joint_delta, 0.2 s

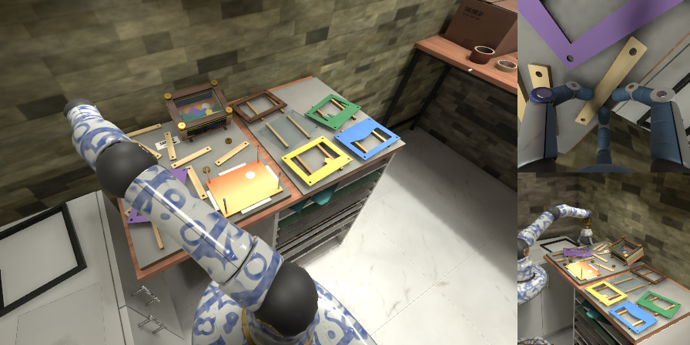R joints -22 62 -26 49 24 73 -85, 676 122 22, 1 0 -100, 7 100 0, 27, tips 0 -24 133, 18 11 132, -17 10 133. Torso joints 543. Base. Camera 0 103 663, 50 -40 -77, -63 -78 0

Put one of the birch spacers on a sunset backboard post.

R500500500499500501500483t500503499i497498498m503498498
